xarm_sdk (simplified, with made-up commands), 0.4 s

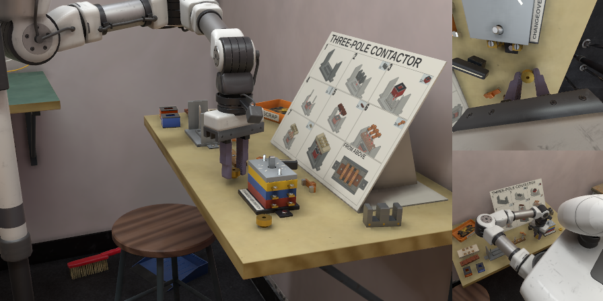R 486 -362 24, 0 0 -100, -100 2 0, 25. Base. Camera -184 -1173 424, 59 74 -32, 78 -63 0
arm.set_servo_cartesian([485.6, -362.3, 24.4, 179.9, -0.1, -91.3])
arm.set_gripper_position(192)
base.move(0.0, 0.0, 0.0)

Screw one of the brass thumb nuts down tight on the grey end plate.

arm.set_servo_cartesian([486.1, -363.8, 70.6, 179.9, -0.1, -65.7])
arm.set_gripper_position(108)
